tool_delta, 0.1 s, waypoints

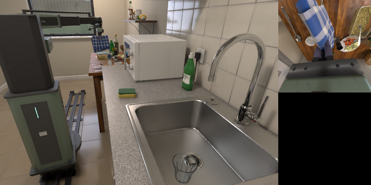R -444 209 1923, 0 100 0, -35 0 94, 7. Base. Camera 1314, 0 42 91, 100 0 0

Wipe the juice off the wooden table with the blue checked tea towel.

R500500500500501500498 B622484514
